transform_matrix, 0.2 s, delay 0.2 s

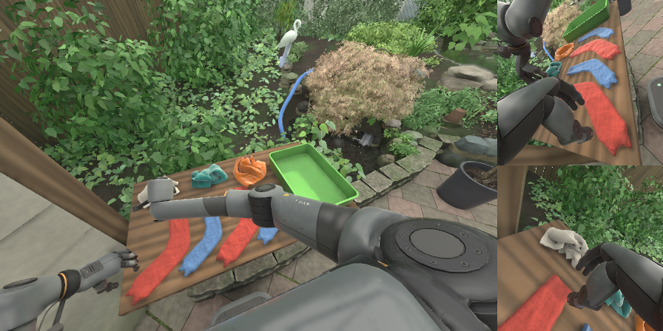R 604 176 131, 0 0 -100, 98 21 0, 45, tips 17 16 124, 26 77 125, 6 77 125, -15 78 121. L 355 317 132, 1 0 -100, -57 82 0, 45, tips 17 -16 123, 26 -77 125, 6 -77 124, -15 -78 121. Base. Camera 125 -26 765, 64 -23 -73, -33 -94 0
right matrix: -0.210 0.978 -0.001 0.604 0.978 0.210 -0.003 0.176 -0.003 -0.001 -1.000 0.131; gripper: 0.045; thumb: 0.017 0.016 0.124; index: 0.026 0.077 0.125; middle: 0.006 0.077 0.125; ring: -0.015 0.078 0.121
left matrix: -0.822 -0.569 0.010 0.355 -0.569 0.822 0.003 0.317 -0.010 -0.003 -1.000 0.132; gripper: 0.045; thumb: 0.017 -0.016 0.123; index: 0.026 -0.077 0.125; middle: 0.006 -0.077 0.124; ring: -0.015 -0.078 0.121
base: 0.000 0.000 0.000

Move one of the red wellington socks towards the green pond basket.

right matrix: -0.208 0.978 -0.001 0.604 0.978 0.208 -0.004 0.176 -0.004 -0.001 -1.000 0.093; ring: -0.016 0.078 0.121
left matrix: -0.822 -0.569 0.010 0.355 -0.569 0.822 0.004 0.317 -0.011 -0.003 -1.000 0.094; thumb: 0.017 -0.015 0.123; index: 0.026 -0.078 0.125; middle: 0.006 -0.078 0.124; ring: -0.016 -0.078 0.121
